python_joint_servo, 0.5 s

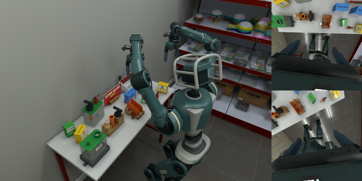R joints 163 27 -117 84 -30 110 -128, 320 -145 533, 0 0 -100, 0 -100 0, 110. L joints 158 20 -126 75 -31 104 -138, 394 136 506, 0 0 -100, 0 -100 0, 110. Torso joints 397. Base. Camera -377 917 1170, 56 -57 -60, -70 -71 3
right.servo_j([2.841, 0.478, -2.043, 1.461, -0.516, 1.926, -2.239])
right.gripper.move(0.110)
left.servo_j([2.750, 0.349, -2.200, 1.313, -0.536, 1.823, -2.408])
left.gripper.move(0.110)
torso.move(0.397)
base.move(0.000, 0.000, 0.000)

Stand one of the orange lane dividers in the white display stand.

right.servo_j([2.844, 0.477, -2.042, 1.462, -0.514, 1.927, -2.237])
left.servo_j([2.753, 0.351, -2.200, 1.316, -0.536, 1.824, -2.407])
base.move(0.127, -0.066, 0.129)
